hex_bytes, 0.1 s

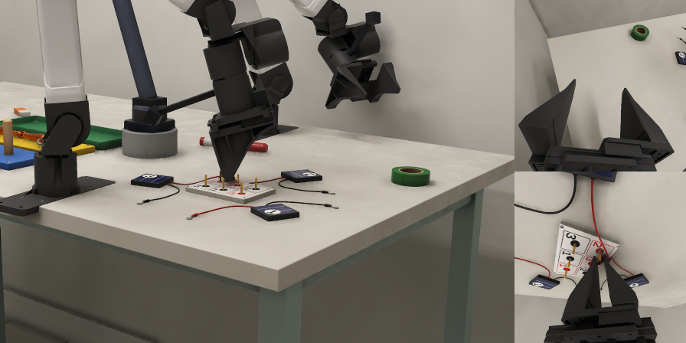R -41 311 1292, 28 96 -3, 0 3 100, 12. L 244 226 1659, 41 56 -72, -89 8 -44, 75. Camera 333, 1 23 97, 100 -2 0

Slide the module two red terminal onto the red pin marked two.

7BA8107657B97997C2935800800800800800800000
